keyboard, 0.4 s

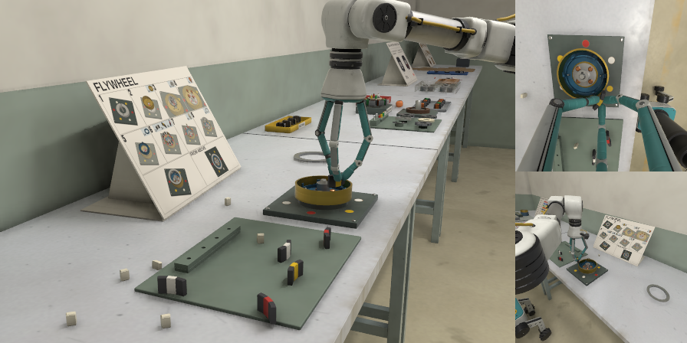R 155 275 986, -2 100 0, 61 2 -79, 7, tips 0 -9 199, 8 6 199, -8 6 199. Base. Camera 356, 0 26 96, 100 0 0

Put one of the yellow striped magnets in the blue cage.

> d5 f6 w11 x7
